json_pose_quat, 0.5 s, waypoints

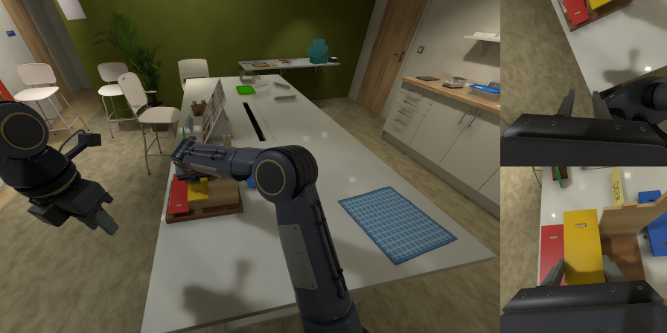R 671 -59 110, 53 -9 -85, -16 -99 0, 69. L 388 149 284, 11 -9 -99, -61 -79 1, 34. Base. Head -21 38. Camera 54 -30 619, 74 -29 -61, -36 -93 0
{"right": {"position": [0.671, -0.059, 0.110], "rotation": [0.024, 0.957, -0.079, 0.277], "gripper": 0.069}, "left": {"position": [0.388, 0.149, 0.284], "rotation": [0.026, 0.943, -0.324, 0.067], "gripper": 0.034}, "base": [0.000, 0.000, 0.000], "head": [-0.369, 0.655]}

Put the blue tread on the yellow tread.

{"right": {"position": [0.671, -0.059, 0.121], "rotation": [0.025, 0.958, -0.079, 0.276], "gripper": 0.083}}
